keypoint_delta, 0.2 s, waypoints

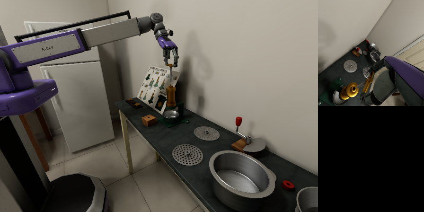R 59 103 780, 0 100 0, 52 0 -86, 62, tips 15 8 122, 23 81 123, 7 90 123, -8 29 64, -17 31 56. Base. Camera 447, -1 40 92, 100 3 0

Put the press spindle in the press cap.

R498508499508500490496501517t500510499i500500500m499489499r500500499l500500502 B500500500
